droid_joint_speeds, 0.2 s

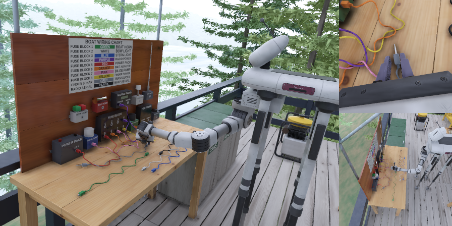R joints -77 78 93 85 60 65 70, 773 169 29, 28 -65 -71, -92 -39 -1, 22. Torso joints 617. Base. Camera -52 1485 732, 44 -85 -30, -87 -49 11

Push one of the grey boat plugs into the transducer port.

[0.03, -0.07, 0.05, -0.04, 0.04, -0.05, 0.04, 0.80, 0.000, 0.000, 0.000, 0.00]
